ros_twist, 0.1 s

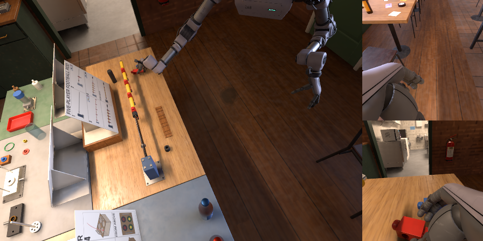R 356 -734 876, 27 -55 -79, -90 -43 0, 39, tips 15 20 124, 23 74 126, 5 74 125, -11 40 66, -27 38 59. L 301 346 915, 29 -42 -86, -35 -88 31, 96, tips 15 12 123, 26 -105 124, 5 -106 125, -16 -106 122, -40 -102 103. Base. Camera 1223 150 1873, -47 -33 -82, -42 90 -11

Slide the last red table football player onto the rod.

right_twist: {linear: {x: 0.000, y: 0.000, z: 0.000}, angular: {x: 0.00, y: 0.00, z: 0.00}}
right_gripper: {position: 0.039}
right_thumb: {thumb_x: 0.000, thumb_y: 0.000, thumb_z: 0.000}
right_index: {index_x: 0.000, index_y: 0.000, index_z: 0.000}
right_middle: {middle_x: 0.000, middle_y: 0.000, middle_z: 0.000}
right_ring: {ring_x: 0.000, ring_y: 0.000, ring_z: 0.000}
right_little: {little_x: 0.000, little_y: 0.000, little_z: 0.000}
left_twist: {linear: {x: 0.000, y: 0.000, z: 0.000}, angular: {x: 0.00, y: 0.00, z: 0.00}}
left_gripper: {position: 0.096}
left_thumb: {thumb_x: 0.000, thumb_y: 0.000, thumb_z: 0.000}
left_index: {index_x: 0.000, index_y: 0.000, index_z: 0.000}
left_middle: {middle_x: 0.000, middle_y: 0.000, middle_z: 0.000}
left_ring: {ring_x: 0.000, ring_y: 0.000, ring_z: 0.000}
left_little: {little_x: 0.000, little_y: 0.000, little_z: 0.000}
cmd_vel: {linear: {x: 0.000, y: 0.000}, angular: {z: 0.00}}
